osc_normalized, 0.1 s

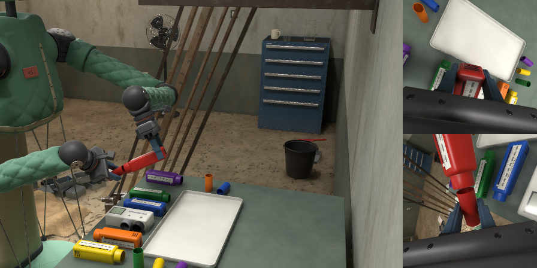R 637 -229 141, 21 76 -61, 53 -61 -59, 29. L 785 -173 213, 46 -4 -89, 27 -95 18, 44. Camera 1379 -1377 776, -33 88 -34, 94 35 0

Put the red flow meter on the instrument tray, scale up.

[0.015, 0.004, 0.007, 0.000, 0.000, 0.000, 1.00, 0.000, 0.000, 0.000, 0.000, 0.000, 0.000, 0.38]
